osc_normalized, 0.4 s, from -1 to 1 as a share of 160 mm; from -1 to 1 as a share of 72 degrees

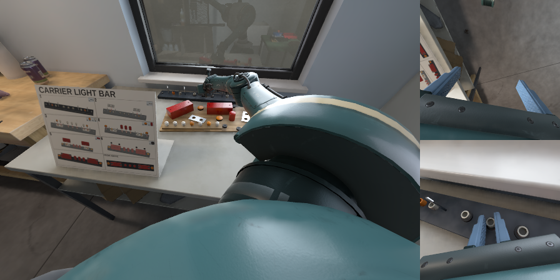R 633 -692 40, 65 -40 -65, -52 -86 0, 17. L 483 230 285, 0 0 -100, 0 100 0, 110. Base. Head -52 46. Camera 81 -65 473, 43 -54 -72, -78 -62 0

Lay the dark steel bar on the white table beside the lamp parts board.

[-0.029, 0.040, 0.142, 0.000, 0.000, 0.000, 1.00, 0.000, 0.000, 0.000, 0.000, 0.000, 0.000, -1.00, 0.000, 0.000, 0.000, 0.000, 0.000]
